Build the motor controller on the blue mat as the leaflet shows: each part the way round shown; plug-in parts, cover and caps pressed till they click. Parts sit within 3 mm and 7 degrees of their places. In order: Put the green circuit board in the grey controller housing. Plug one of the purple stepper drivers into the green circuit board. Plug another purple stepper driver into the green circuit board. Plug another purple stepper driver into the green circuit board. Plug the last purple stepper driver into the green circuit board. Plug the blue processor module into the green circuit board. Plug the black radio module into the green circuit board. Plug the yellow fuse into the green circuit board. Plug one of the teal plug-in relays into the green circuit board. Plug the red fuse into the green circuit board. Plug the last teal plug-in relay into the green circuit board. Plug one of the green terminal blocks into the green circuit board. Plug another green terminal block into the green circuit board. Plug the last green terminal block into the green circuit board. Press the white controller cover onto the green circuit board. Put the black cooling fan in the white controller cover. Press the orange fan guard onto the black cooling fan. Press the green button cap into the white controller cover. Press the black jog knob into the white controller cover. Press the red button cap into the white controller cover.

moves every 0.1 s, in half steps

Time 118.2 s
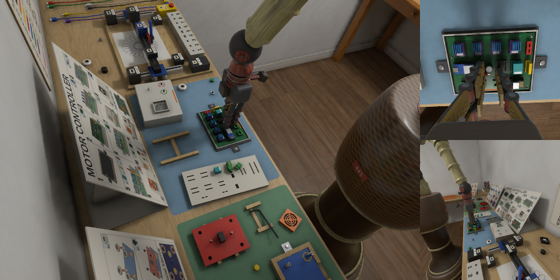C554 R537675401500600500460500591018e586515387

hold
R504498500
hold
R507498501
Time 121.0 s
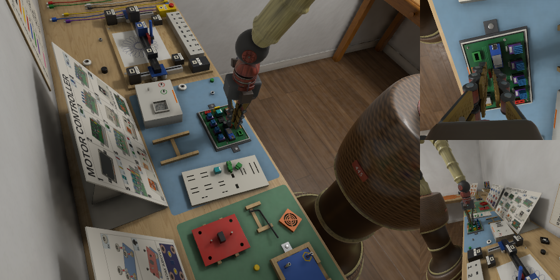C554 R540673398500600500405500469009e589512385

R502498499501484502500
hold
hold
R504500498500496500500
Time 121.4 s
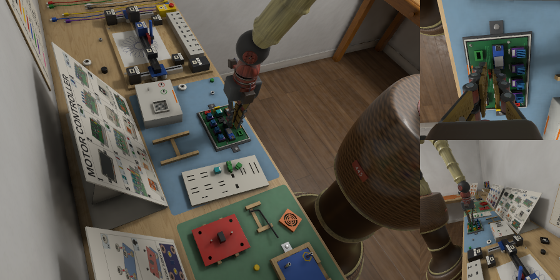C554 R540673398500600500407500462009e589512385

R504502498500492500500
R504504498
R502504499
R502504499
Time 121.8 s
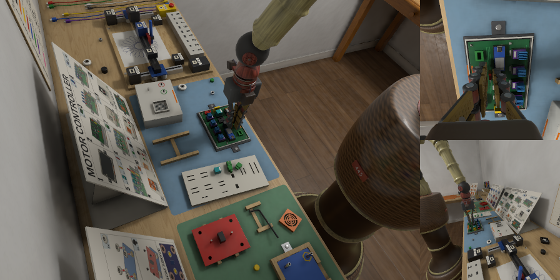C554 R540674398500600500409500459009e588513386

R502504499
hold
hold
R504496498500500500491
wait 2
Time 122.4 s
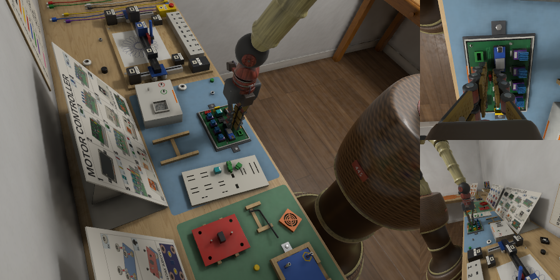C554 R540675398500600500409500459009e588513386

R502498499
hold
hold
hold
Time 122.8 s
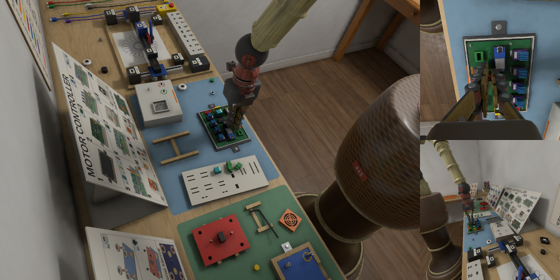C554 R540675398500600500409500459004e588513386

hold
hold
hold
hold
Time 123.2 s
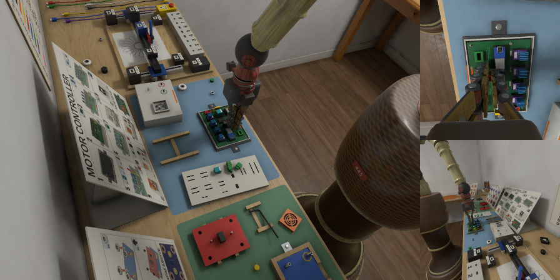C554 R540675398500600500409500459004e588513386

hold
R504484498
R503472497
R505458491495500498500
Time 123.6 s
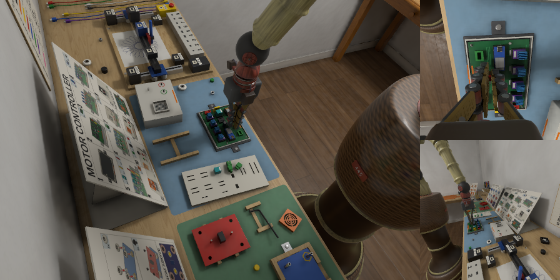C554 R540673398500600500409500459003e589511385

R512454482489502494500
R522458462475504489500
R534468443464506483500
R535478436457506482500
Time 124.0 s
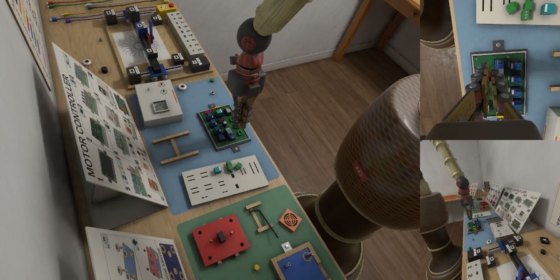C554 R544665391507599485408501462003e591507386

R531486438455506483500
R531494438455506483500
R531498438455506483500
R533502437455506483500
